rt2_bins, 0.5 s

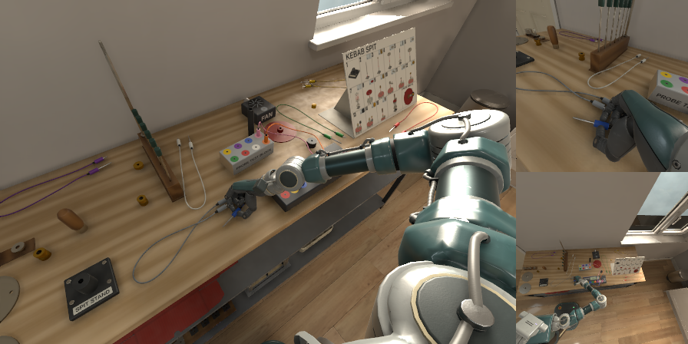R 461 -167 1, -16 48 -86, 95 31 -1, 2, tips 17 33 107, 19 56 109, 7 44 74, -10 40 66, -22 39 59. Base. Camera 120 -44 596, 57 -33 -76, -51 -86 0

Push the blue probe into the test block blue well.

0 128 128 127 128 128 128 254 129 134 125 130 122 124 128 128 124 128 128 125 129 128 125 128 128 128
